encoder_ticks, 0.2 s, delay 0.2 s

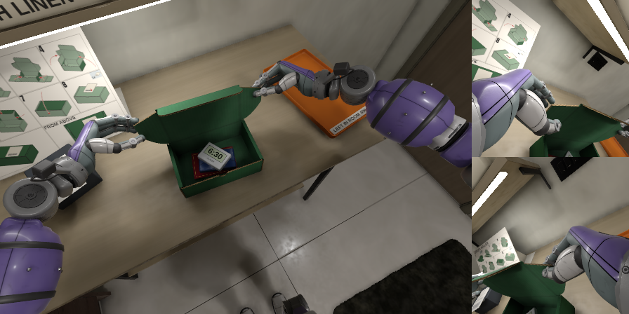R joints 53 47 -49 79 121 -27 13, 582 -143 1066, 8 94 -34, 100 -8 1, 0, tips 16 38 125, 22 50 126, 4 51 124, -12 50 121. L joints 47 43 -36 78 111 -34 16, 582 157 1065, 9 -94 -34, -100 -9 0, 33, tips 15 -23 124, 21 -70 126, 4 -71 125, -12 -71 122. Torso joints 528. Base. Camera 213 61 1500, 44 -17 -88, -39 -92 -1
2656,2578,1487,2944,3420,1736,2191,0,16,38,125,22,50,126,4,51,124,-12,50,121,2583,2540,1633,2935,3311,1659,2230,33,15,-23,124,21,-70,126,4,-71,125,-12,-71,122,528,0,0,2048

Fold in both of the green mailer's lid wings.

2656,2578,1486,2944,3420,1736,2193,0,20,66,112,19,33,118,5,49,123,-11,45,119,2585,2538,1622,2947,3295,1674,2250,32,15,-22,124,21,-68,126,4,-71,125,-12,-70,122,528,0,0,2048
